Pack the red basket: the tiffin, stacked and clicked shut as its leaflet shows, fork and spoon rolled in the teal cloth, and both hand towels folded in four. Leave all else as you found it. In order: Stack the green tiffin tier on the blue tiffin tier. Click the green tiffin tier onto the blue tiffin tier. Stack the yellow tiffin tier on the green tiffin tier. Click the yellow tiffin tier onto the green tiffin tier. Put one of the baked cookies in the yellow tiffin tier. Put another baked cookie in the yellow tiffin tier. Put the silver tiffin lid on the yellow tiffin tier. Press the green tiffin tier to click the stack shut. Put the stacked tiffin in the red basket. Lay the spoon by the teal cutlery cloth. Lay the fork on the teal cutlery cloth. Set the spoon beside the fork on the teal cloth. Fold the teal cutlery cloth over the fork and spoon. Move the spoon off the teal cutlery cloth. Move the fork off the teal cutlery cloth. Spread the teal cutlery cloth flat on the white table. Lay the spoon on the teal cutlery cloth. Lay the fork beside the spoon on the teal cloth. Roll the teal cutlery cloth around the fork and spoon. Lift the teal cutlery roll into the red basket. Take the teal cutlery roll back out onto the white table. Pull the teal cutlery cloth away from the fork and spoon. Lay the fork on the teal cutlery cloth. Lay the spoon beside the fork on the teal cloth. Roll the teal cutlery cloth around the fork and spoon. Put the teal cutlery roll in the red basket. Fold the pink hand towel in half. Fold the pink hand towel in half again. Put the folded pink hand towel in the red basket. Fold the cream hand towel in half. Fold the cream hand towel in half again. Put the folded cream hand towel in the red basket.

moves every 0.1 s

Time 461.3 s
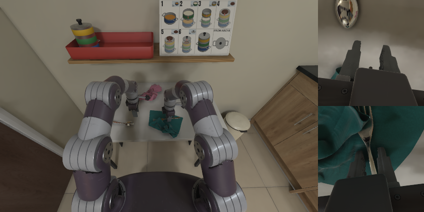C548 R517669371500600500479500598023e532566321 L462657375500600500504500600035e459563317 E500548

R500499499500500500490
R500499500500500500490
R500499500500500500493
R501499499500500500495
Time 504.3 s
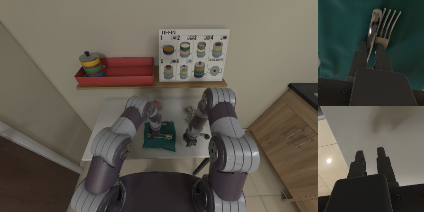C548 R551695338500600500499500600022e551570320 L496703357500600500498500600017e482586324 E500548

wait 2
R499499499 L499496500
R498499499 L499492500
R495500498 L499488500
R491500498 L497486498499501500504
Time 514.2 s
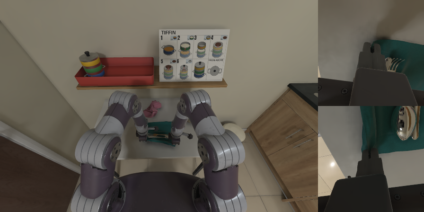C548 R527699340500600499502501600002e533575321 L476699346500600500499500600004e470578322 E500548

R501490511 L499490508
R500491513500499500500 L499491509
R500492514500499500500 L499492510
R501493515500498500500 L500494511
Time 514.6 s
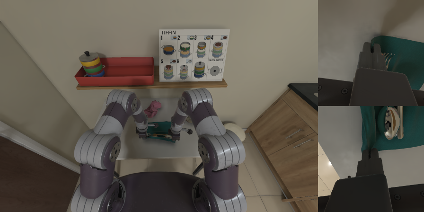C548 R527695346500600499500501600002e534573321 L476695351500600500499500600004e469576322 E500548

R501495516 L500495512
R500498516 L499497511
R500500517501499500500 L499499511
R500502516 L499501512
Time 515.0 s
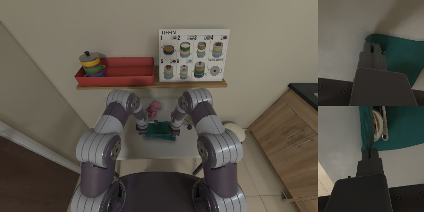C548 R527695354500600500498500600002e535575323 L476695356500600500499500600004e469576323 E500548

R500504515 L499502512
R500505515 L499503512
R501507514 L500503512
R501508513 L500504510
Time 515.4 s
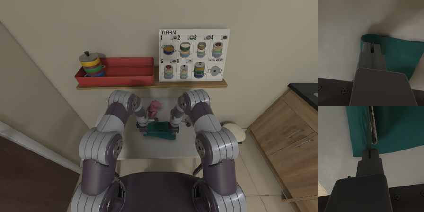C548 R527697360500600500498500600002e535579326 L475696361500600500499500600004e468580325 E500548

R500508512 L500506510
R500510511 L499508510
R500512509 L499510509
R500510507 L499510507
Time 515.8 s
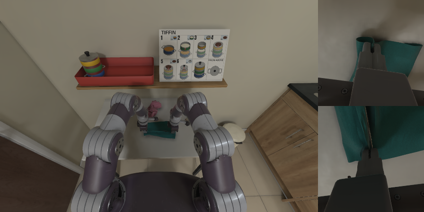C548 R527701364500600500498500600002e535585329 L475699365500600500499500600004e468584328 E500548

R501507505 L500508504
R501504502 L500504501
hold
hold
hold
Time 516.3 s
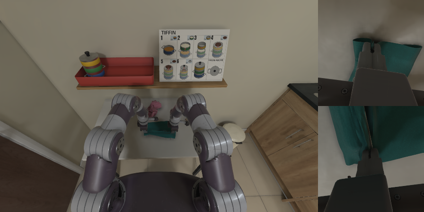C548 R527704366500600500498500600002e535587331 L475701367500600500499500600004e468586329 E500548

R500499499500500499512 L499501499500499500510
R500499499500500499505 L500499499500499500497
L500498499500500501497
R500497499500500500500 L500495499
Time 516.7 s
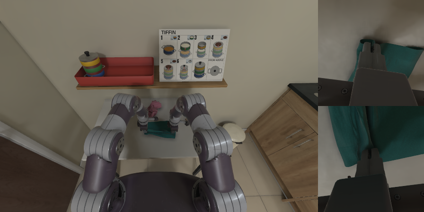C548 R527704366500600500498500600003e535587330 L475701366500600500499500600004e468586328 E500548

R500496499500500500506 L500495499501500500506
R500497499500501500510 L500495499500499500511
R500498499 L500495500
R500498501 L500496503500500500500
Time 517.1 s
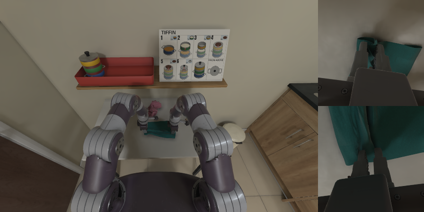C548 R527703366500600500499500600013e535586330 L475699367500600500498500600015e468585328 E500548

R501498506 L500497508
R501498511500500500504 L500497512500500500503
R500497515 L500497515
R500495517500500500508 L500496517500500500508
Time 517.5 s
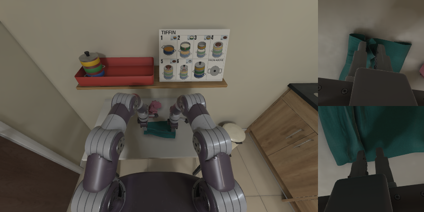C548 R527702371500600499499501600026e535588331 L475698372500600500498500600026e468586329 E500548

R500493519 L501495517
R501491523500500500507 L502494518501500500507
R502491523 L503495518
R502493521501500500503 L503497516500500500503
